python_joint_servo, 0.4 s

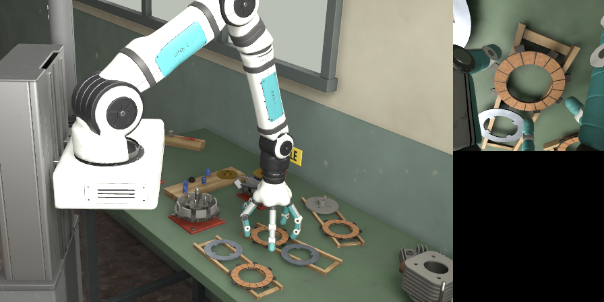R joints -34 52 110 -1 18 21, 448 260 35, 0 -1 -100, 97 23 0, 112, tips 0 -64 147, 113 -37 129, 38 52 146, -38 52 146, -111 -36 131. Torso joints 785. Base. Camera 229 -1237 904, 6 92 -39, 100 -5 4
arm.servo_j([-0.591, 0.907, 1.915, -0.011, 0.321, 0.369])
arm.gripper.move(0.112)
arm.move_thumb(0.000, -0.064, 0.147)
arm.move_index(0.113, -0.037, 0.129)
arm.move_middle(0.038, 0.052, 0.146)
arm.move_ring(-0.038, 0.052, 0.146)
arm.move_little(-0.111, -0.036, 0.131)
torso.move(0.785)
base.move(0.000, 0.000, 0.000)

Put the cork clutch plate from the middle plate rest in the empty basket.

arm.servo_j([-0.592, 0.944, 1.898, -0.011, 0.299, 0.370])
arm.move_index(0.113, -0.036, 0.129)
arm.move_little(-0.113, -0.037, 0.129)
